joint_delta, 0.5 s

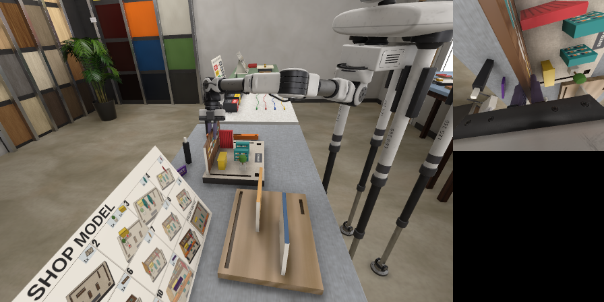R joints -27 105 100 85 89 94 54, 823 -79 136, 11 31 -94, -94 34 0, 10. Torso joints 669. Base. Camera 909 786 549, -14 -86 -49, -98 19 -5

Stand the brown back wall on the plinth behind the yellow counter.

R499495506501507495500497 B500500500
